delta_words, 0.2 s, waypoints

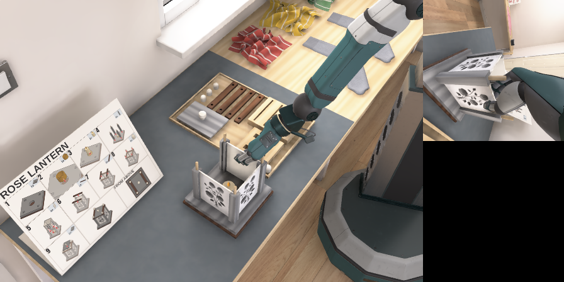R 87 1038 802, -47 81 35, -62 -2 -78, 14, tips 15 32 125, 24 62 126, 7 61 125. Base. Camera 1197, -1 77 64, 100 1 0

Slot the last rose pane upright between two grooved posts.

R up 20 tipaway 0 open 2t500500500i500501500m500501500 B500500500
